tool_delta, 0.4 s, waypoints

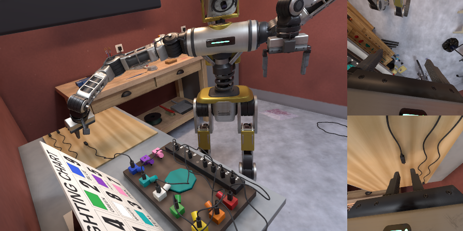R -493 451 797, -39 85 37, -69 0 -72, 28. L 351 264 715, 0 100 0, 97 0 -23, 110. Base. Camera 524, -7 47 88, 99 15 0

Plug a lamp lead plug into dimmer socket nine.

R525500542502475503500 L500500500 B500500500
